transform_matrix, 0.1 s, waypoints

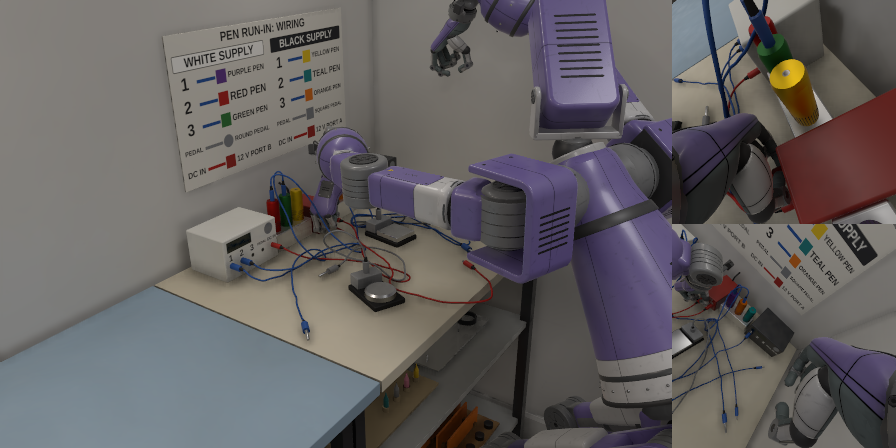R 596 -148 1159, -22 -27 -94, 90 30 -30, 13, tips 17 27 106, 18 67 107, 6 43 74, -10 40 66. L 674 190 817, 21 -31 -93, 42 -83 37, 0, tips 13 -38 105, 19 -56 108, 6 -45 62, -10 -43 56. Base. Camera -586 925 1456, 79 -47 -40, -53 -85 -5
right matrix: -0.364 0.904 -0.222 0.596 0.915 0.303 -0.266 -0.148 -0.173 -0.300 -0.938 1.159; gripper: 0.013; thumb: 0.017 0.027 0.106; index: 0.018 0.067 0.107; middle: 0.006 0.043 0.074; ring: -0.010 0.040 0.066
left matrix: 0.886 0.415 0.207 0.674 0.462 -0.830 -0.314 0.190 0.041 0.374 -0.927 0.817; gripper: 0.000; thumb: 0.013 -0.038 0.105; index: 0.019 -0.056 0.108; middle: 0.006 -0.045 0.062; ring: -0.010 -0.043 0.056
base: 0.000 0.000 0.000

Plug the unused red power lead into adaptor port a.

right matrix: -0.358 0.906 -0.226 0.598 0.918 0.297 -0.264 -0.147 -0.172 -0.301 -0.938 1.158; gripper: 0.014; thumb: 0.016 0.027 0.107; index: 0.018 0.067 0.108; middle: 0.006 0.044 0.073
left matrix: 0.888 0.409 0.208 0.679 0.457 -0.832 -0.316 0.192 0.044 0.376 -0.926 0.817; thumb: 0.019 -0.053 0.096; index: 0.023 -0.039 0.097
